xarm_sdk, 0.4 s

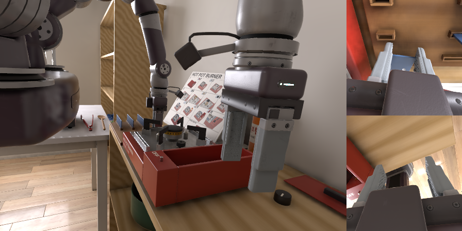R 350 -313 149, 0 0 -100, -26 -97 0, 69. L 426 221 43, -1 0 -100, 18 98 0, 39. Base. Camera 158 -492 262, 41 88 -22, 91 -41 7
right.set_servo_cartesian([350.3, -312.9, 149.2, 179.8, 0.2, -15.0])
right.set_gripper_position(624)
left.set_servo_cartesian([425.8, 220.8, 43.0, 180.0, -0.4, 169.5])
left.set_gripper_position(355)
base.move(0.0, 0.0, 0.0)

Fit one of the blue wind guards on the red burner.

right.set_servo_cartesian([350.0, -313.0, 149.4, 179.8, 0.2, -15.0])
left.set_servo_cartesian([419.2, 222.0, 75.2, 180.0, -0.3, 169.5])
left.set_gripper_position(320)
base.move(0.1, 0.0, 0.0)
